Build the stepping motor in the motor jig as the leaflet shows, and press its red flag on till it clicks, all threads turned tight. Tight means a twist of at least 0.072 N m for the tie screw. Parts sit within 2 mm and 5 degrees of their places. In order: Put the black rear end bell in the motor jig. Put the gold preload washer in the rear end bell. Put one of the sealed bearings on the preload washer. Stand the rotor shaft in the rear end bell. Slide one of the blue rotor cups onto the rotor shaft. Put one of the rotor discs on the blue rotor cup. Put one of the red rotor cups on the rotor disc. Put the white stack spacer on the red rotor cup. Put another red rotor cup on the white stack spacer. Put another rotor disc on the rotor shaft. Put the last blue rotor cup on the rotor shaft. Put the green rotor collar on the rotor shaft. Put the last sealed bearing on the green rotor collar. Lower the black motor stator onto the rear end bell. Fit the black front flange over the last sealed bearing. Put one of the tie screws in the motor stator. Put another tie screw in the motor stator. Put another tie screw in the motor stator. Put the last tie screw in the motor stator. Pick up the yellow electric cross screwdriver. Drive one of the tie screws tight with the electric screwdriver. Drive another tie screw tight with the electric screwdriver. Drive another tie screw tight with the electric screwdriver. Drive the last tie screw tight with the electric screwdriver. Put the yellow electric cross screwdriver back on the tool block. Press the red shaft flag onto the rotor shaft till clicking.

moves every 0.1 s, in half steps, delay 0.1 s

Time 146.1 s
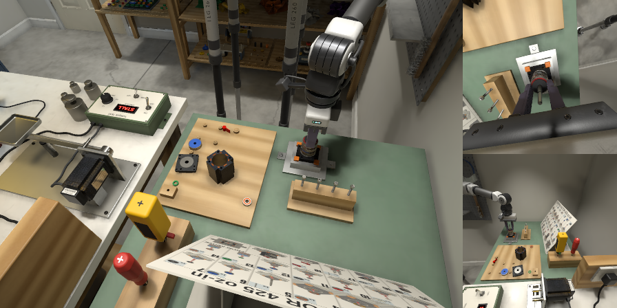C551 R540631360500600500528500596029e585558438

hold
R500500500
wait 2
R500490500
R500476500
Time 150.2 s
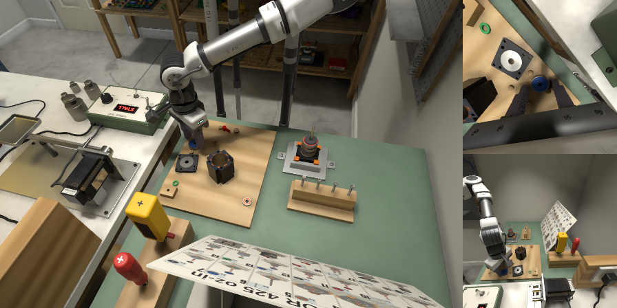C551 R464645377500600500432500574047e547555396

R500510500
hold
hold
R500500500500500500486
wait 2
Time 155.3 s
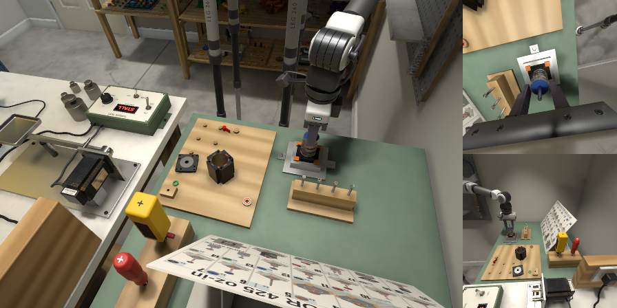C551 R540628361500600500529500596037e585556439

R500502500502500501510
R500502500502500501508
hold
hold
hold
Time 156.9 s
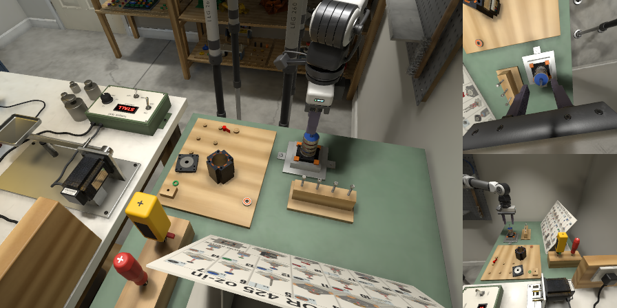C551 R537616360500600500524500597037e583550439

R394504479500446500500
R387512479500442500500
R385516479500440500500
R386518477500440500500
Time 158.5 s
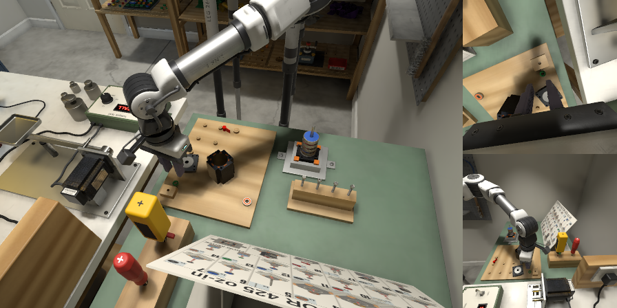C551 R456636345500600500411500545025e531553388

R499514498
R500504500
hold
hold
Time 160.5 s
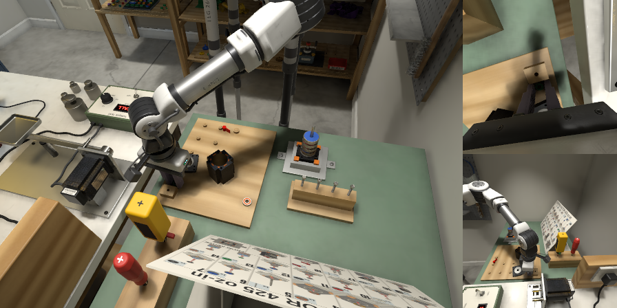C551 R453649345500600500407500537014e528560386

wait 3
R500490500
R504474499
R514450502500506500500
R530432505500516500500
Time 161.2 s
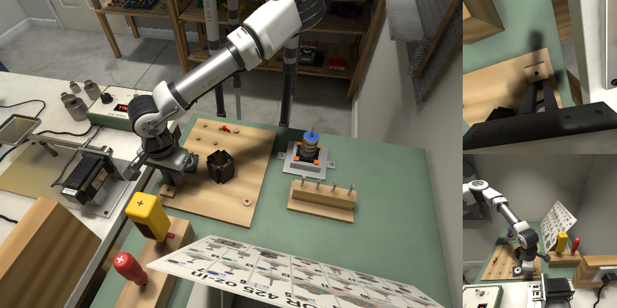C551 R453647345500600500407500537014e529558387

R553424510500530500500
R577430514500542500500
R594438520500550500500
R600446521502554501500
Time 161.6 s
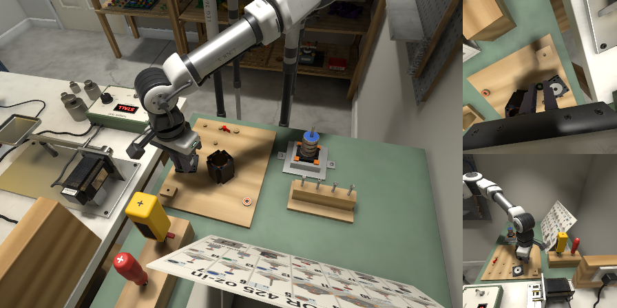C551 R464633347500600500416500554014e539550392

R604454521502558499500e585488559
R607460519502558499500
R609464520500560500500
R608468522500560500500
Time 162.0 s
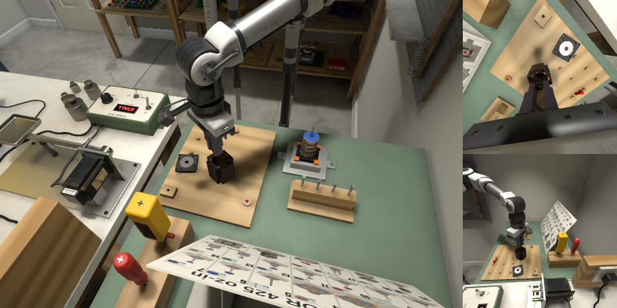C551 R485623351500600500444500583014e556546404

R608472522502560499500
R610474522502560499500
R611478520502562501500
R612480523500562500500
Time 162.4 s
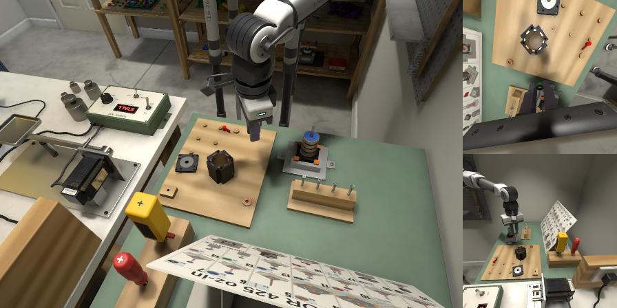C551 R507616355500600500483500598014e570546419

R608486522501560498500
R604490521501552498500
R591500517502532501500
R573506513
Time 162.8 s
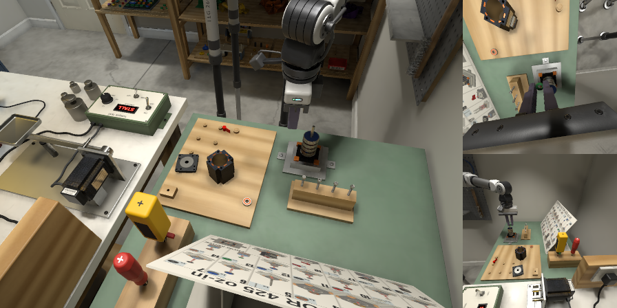C551 R529613359500600500523500597014e581548434

R544514507501502498500
R520516504
R504512501
hold
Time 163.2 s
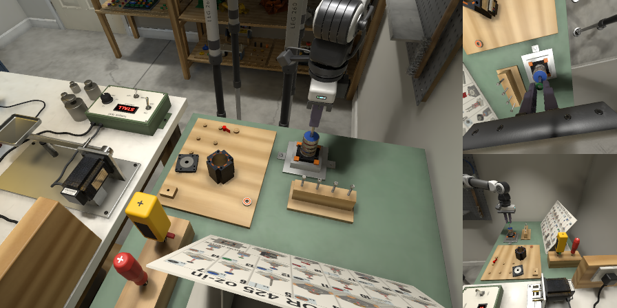C551 R540615361500600500529500596014e584550440

hold
hold
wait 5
R501510498
R502518499
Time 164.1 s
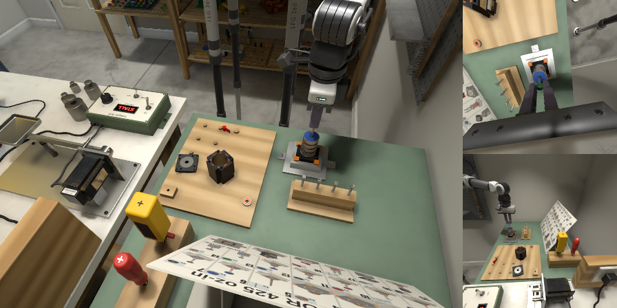C551 R540616361500600500529500596014e584550440

R501530498
R500536500
R499540502
R500536500
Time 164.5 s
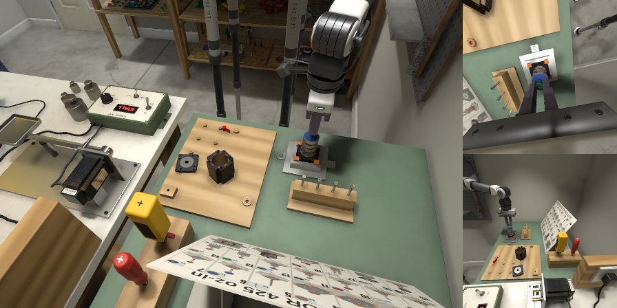C551 R540622361500600500529500596014e584553439

R500526500
R500518500
hold
hold
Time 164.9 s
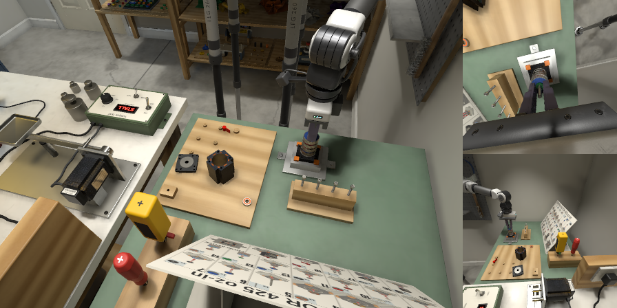C551 R540627360500600500529500596014e585556439

hold
R500504500500500500509
hold
hold
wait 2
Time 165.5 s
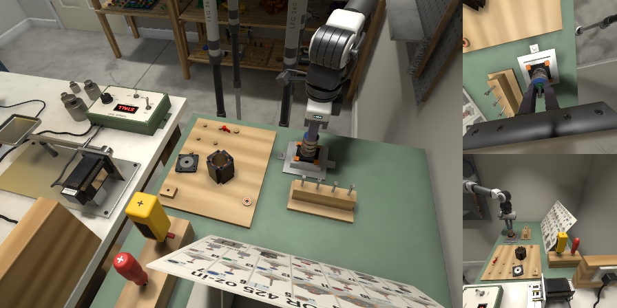C551 R540627360500600500529500596023e585556439

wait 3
R500490500
R500476500
R500454500
R496440499500500500508
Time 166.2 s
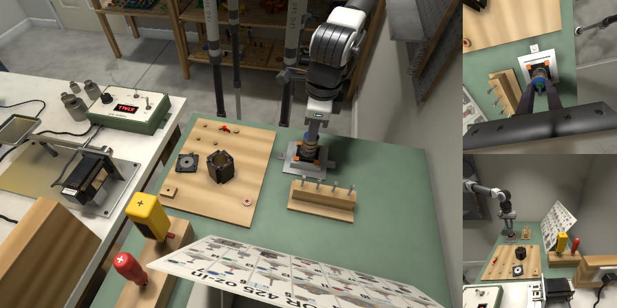C551 R540626360500600500529500596023e584555439

R483444487
R465462471
R441488453
R422508439
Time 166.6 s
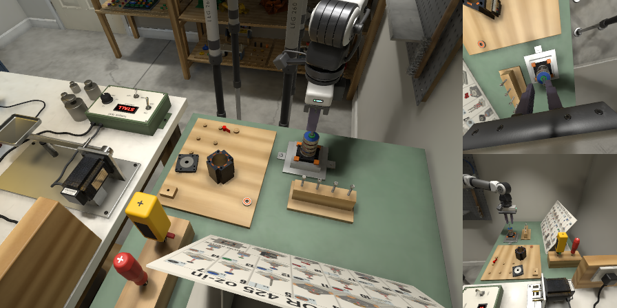C551 R537615358500600500529500596023e582550437

R414524433
R412534430
R414542433
R417548436
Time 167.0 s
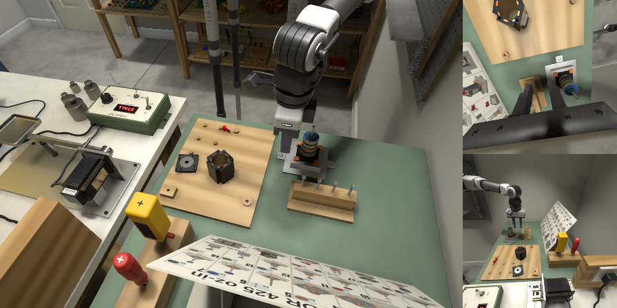C551 R520618345500600501528499596031e572552419

R422556439
R429562444
R446564457
R464562473
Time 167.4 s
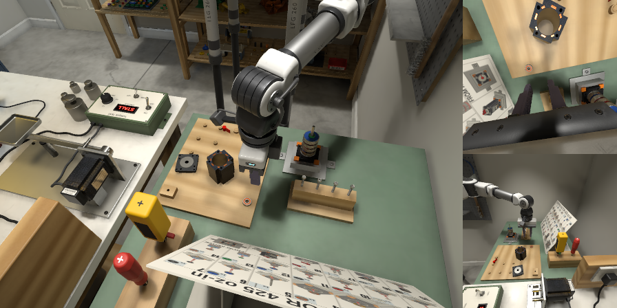C551 R504629333500600501529499596031e559559403

R483548487
R495530494
R501514498
hold
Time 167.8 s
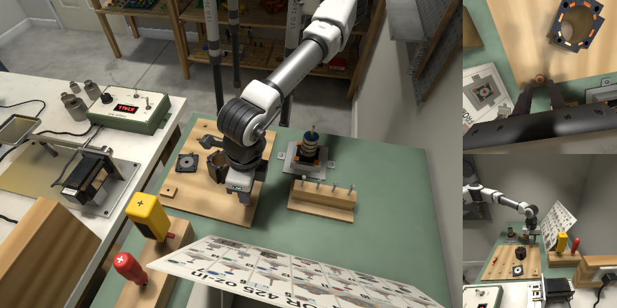C551 R499639329500600501528499596031e555565399

hold
hold
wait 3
R500508500
R502518501
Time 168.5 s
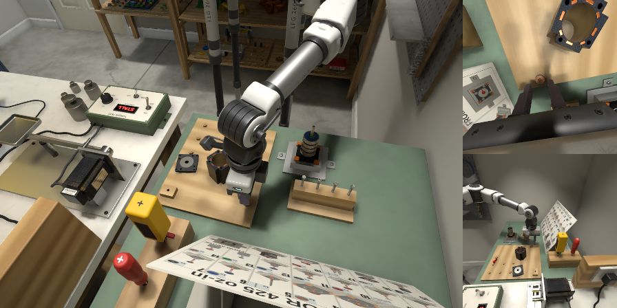C551 R499640329500600500529500596031e555565399

R502530501
R502536501
R500532500
R500520500
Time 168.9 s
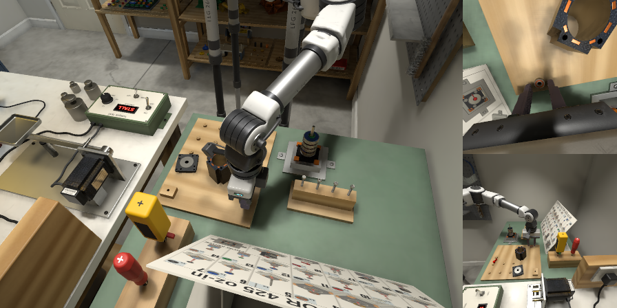C551 R499646329500600500529500596031e555568399

R500510500
hold
hold
R500500500500500500487
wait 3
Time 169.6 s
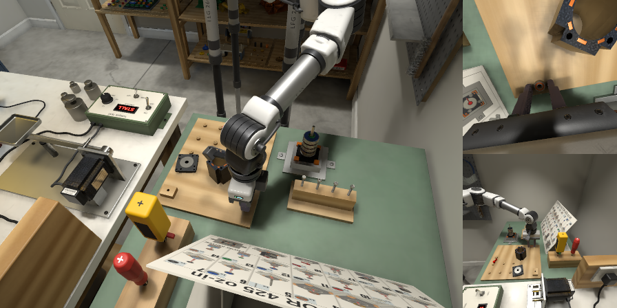C551 R499648329500600500529500596031e554569398

hold
hold
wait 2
R500488500
R501472502
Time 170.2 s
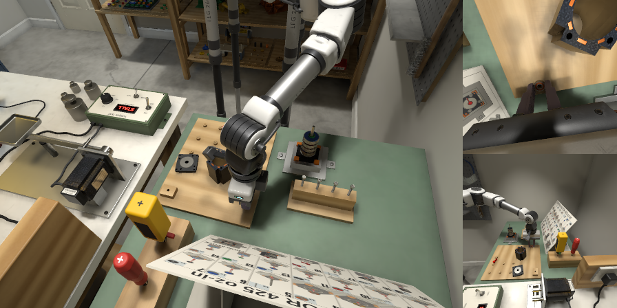C551 R499648329500600500529500596021e554569398

R513452512
R529438523
R549428538
R564426550
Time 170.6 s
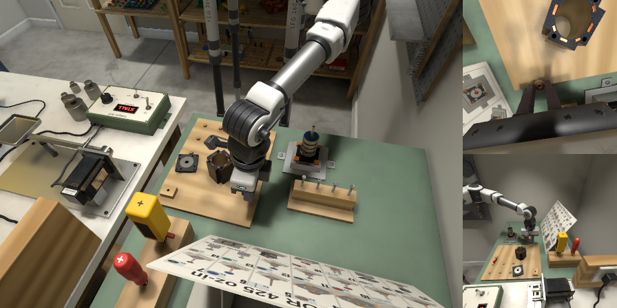C551 R502640331500600500529500596021e558564401

R573430557
R576436560
R580440561
R581444564
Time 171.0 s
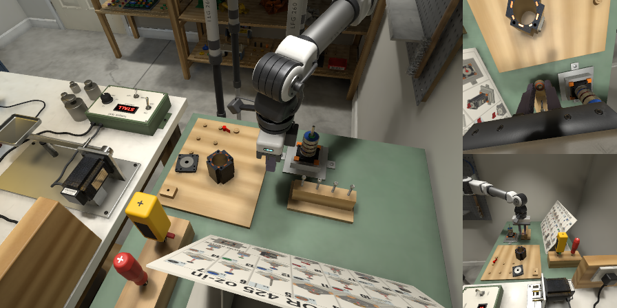C551 R516625342500600500529500596021e570555415

R581450564
R576456560
R566470553
R554486543
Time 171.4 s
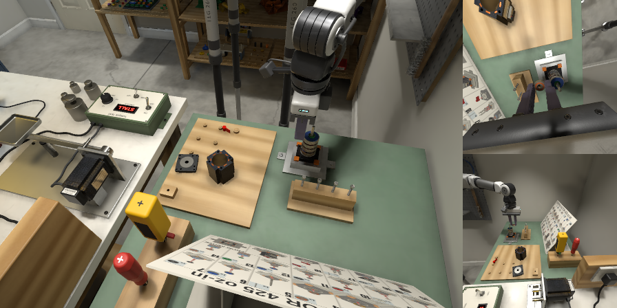C551 R532615355500600500529500596021e580549432

R534504527
R516514511
R504514501
R500506500
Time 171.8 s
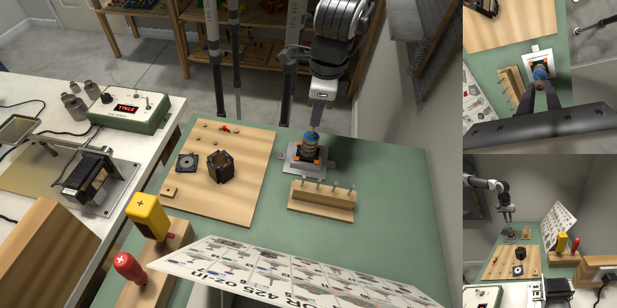C551 R540614361500600500529500596021e583549441

hold
hold
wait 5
R500510500
R501522498
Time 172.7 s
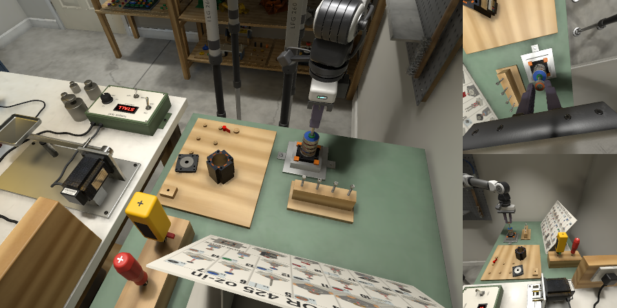C551 R540615361500600500529500596021e583549440

R501534498
R500540500
R500534500
R500522500
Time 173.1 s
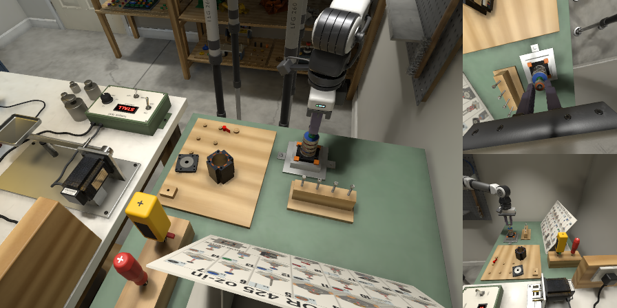C551 R540621360500600500529500596021e584552440

R500510500
hold
hold
R500502500500500500508
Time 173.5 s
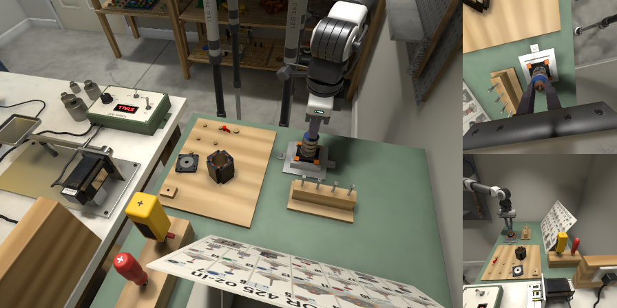C551 R540624360500600500529500596021e584553439

hold
hold
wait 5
R500496500
R500494500
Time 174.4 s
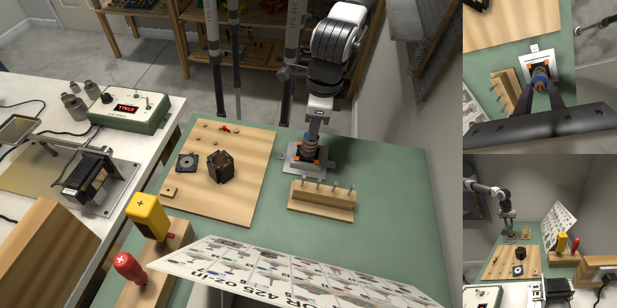C551 R540624360500600500529500596029e584553439

R500492500
R500492500
hold
hold
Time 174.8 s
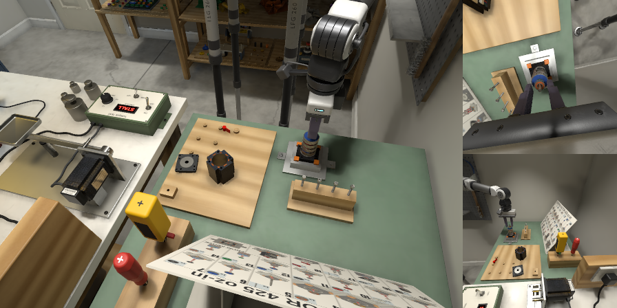C551 R540622360500600500529500596029e584553440

R500500500500500500484
hold
hold
hold
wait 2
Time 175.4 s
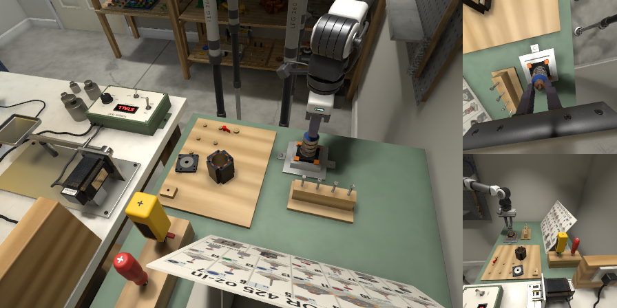C551 R540622360500600500529500596015e584553440

hold
R500506500
R500510500
R499514502
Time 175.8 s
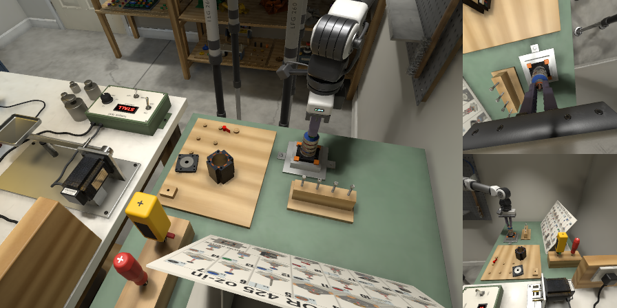C551 R540623360500600500529500596013e584553440

R499518502
R500522500
R500526500
hold
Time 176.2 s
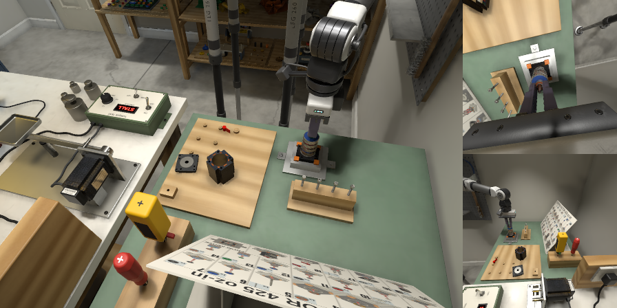C551 R540624360501600499529501596013e584553439

hold
hold
R499508502
R499494502
R498468499
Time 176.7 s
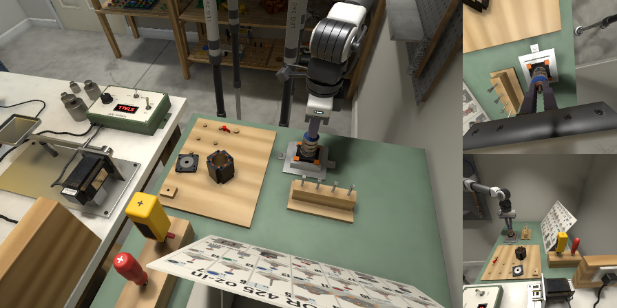C551 R540624361500600500528500596013e584554439

R494444498500502500540
R478446496500508500540
R452462492500516500540
R421482485502526501540
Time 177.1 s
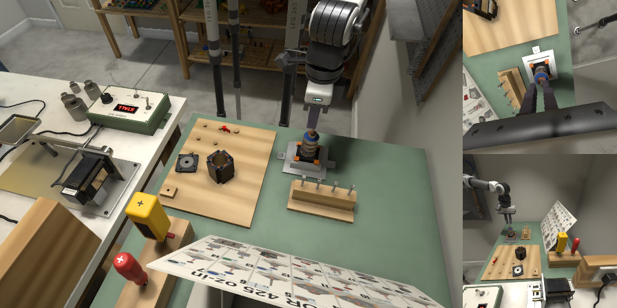C551 R537615360500600500532500595021e583550439

R399496481502534501537
R389508480500538500500
R387516479500538500500
R389522480500536500500
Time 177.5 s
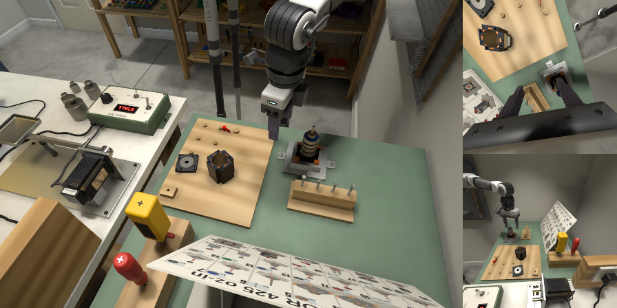C551 R517614357501600500554500584065e577549427

R389528480499536502500
R393532481499536502500
R399536481500532500500
R417538484500520500500
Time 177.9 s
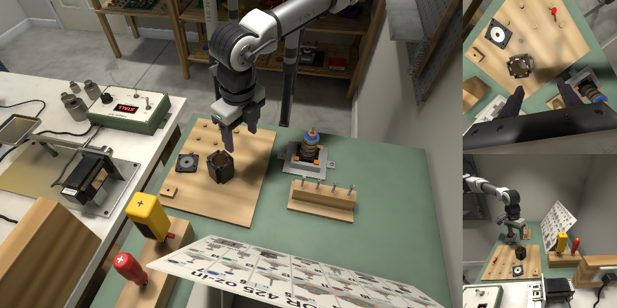C551 R495620353500600500573500568065e566553412

R437540488
R466534494498502501500
R486526498
hold
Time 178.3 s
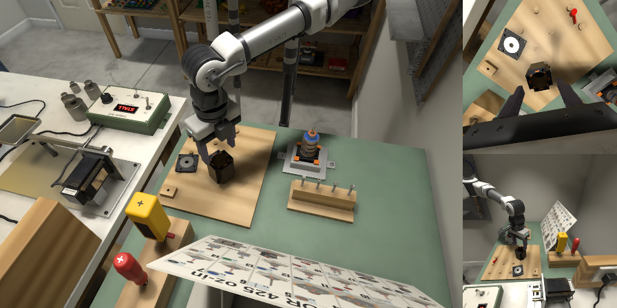C551 R484628351500600500577500563065e558557402

R500504500
hold
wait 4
R500512500
R500524500500502500500
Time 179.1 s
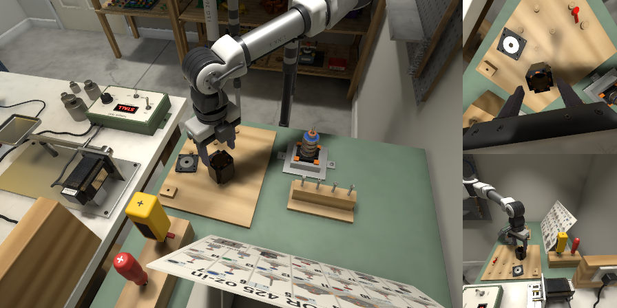C551 R483629351500600500577500563065e558558402

R500538500
R500544500
R500540500
R501526498
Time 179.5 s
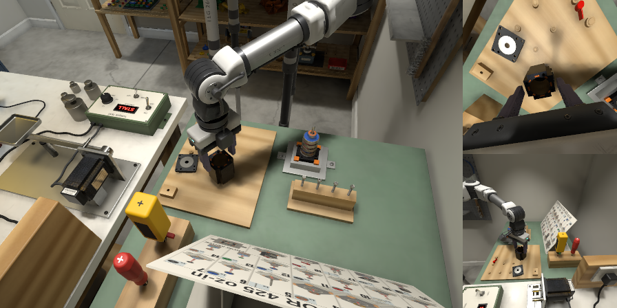C551 R483636351500600500578500563065e558561402

R500512500
hold
hold
R500500500500500500460
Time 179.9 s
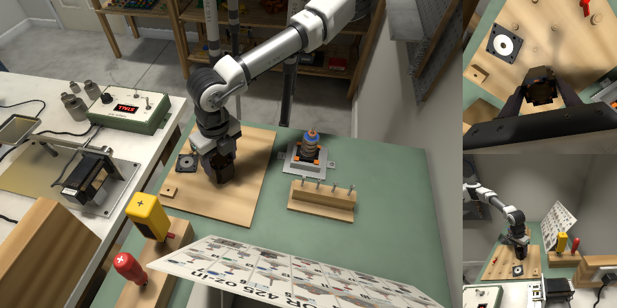C551 R483639351500600500578500563065e558563401

R500500500500500500460
R500500500500500500460
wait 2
R500500500500500500460
R500500500500500500490
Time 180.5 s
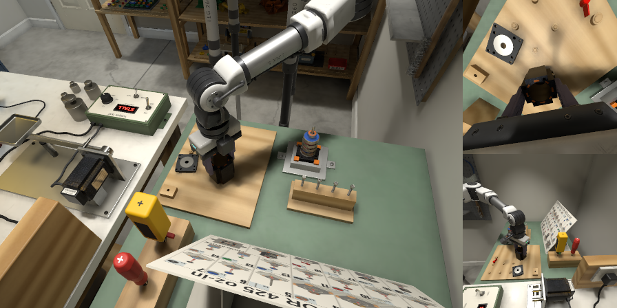C551 R483639351500600500578500563056e558563401

R500500500500500500490
R500500500500500500490
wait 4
R500488500
R504476501
R516452503500494500500
R532434505500488500500
R552418509500482500500
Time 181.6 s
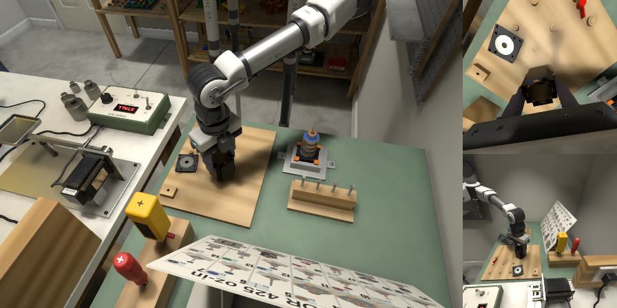C551 R485635351500600500577500564056e558561402

R569418514500478500500
R583422516500472500500
R589430516500470500500
R591436517500468500500
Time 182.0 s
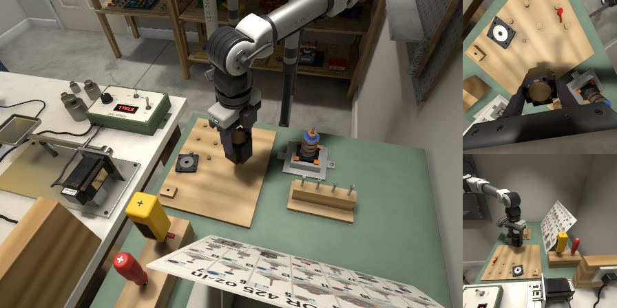C551 R498620353500600500566500575056e567552412

R595442518500468500500
R597446518500468500500
R599452519500466500500
R599462517501466498500
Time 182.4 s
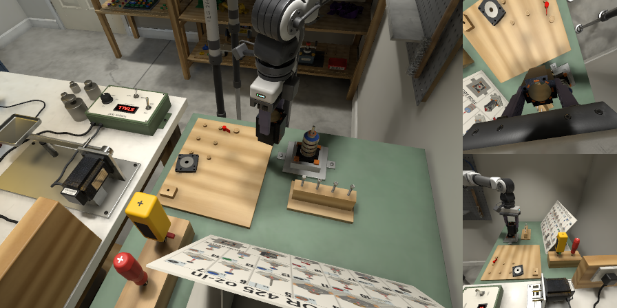C551 R517608357500600500548500588056e576546427

R595474518501470498500
R579496515500482500500
R559518511
R532542505
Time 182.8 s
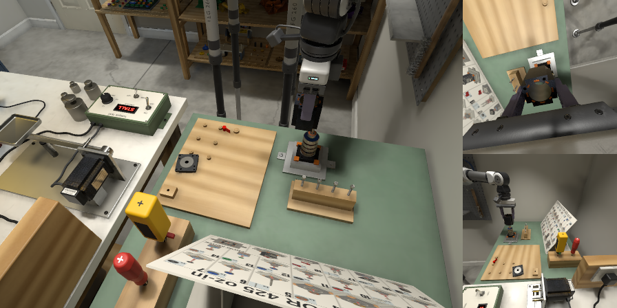C551 R536603360500600500529500596056e581544439

R512552501
R500542500
R499526502
R499508502
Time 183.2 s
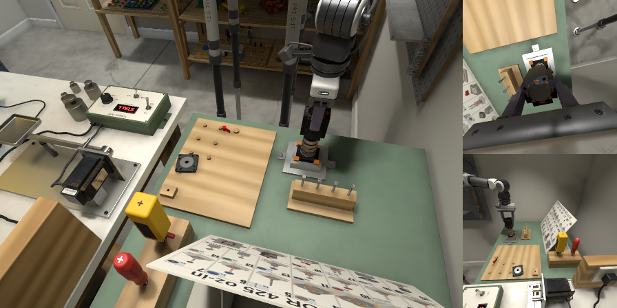C551 R540613360500600500529500596056e583549441

hold
hold
hold
R500496500
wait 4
R500504500
R499512502500498500500
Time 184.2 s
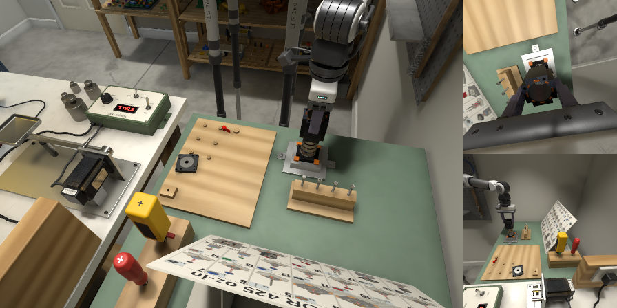C551 R540615360500600500529500596056e584550440

R499520502
R499524502
R500538500
R500560500
